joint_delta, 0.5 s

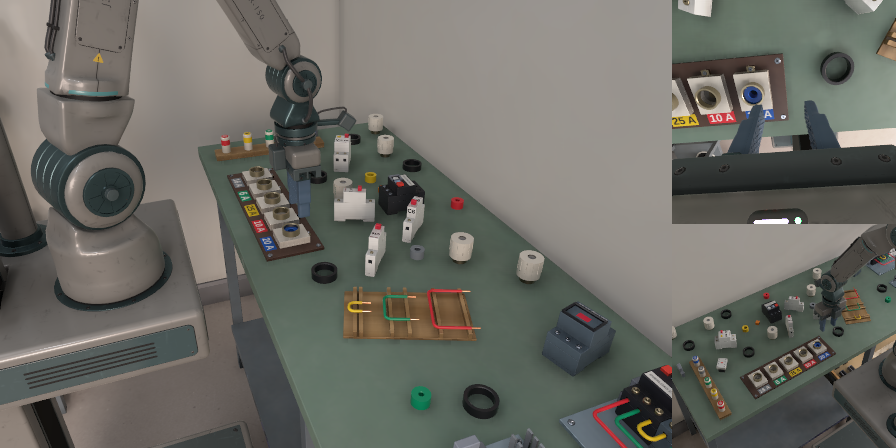R joints -24 12 -10 138 5 30 10, 373 82 908, 0 0 -100, 0 -100 0, 42. Torso joints 502. Base. Camera 136 -729 1378, 30 80 -52, 94 -35 0

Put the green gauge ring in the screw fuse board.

R686508454484519513254500 B500500500
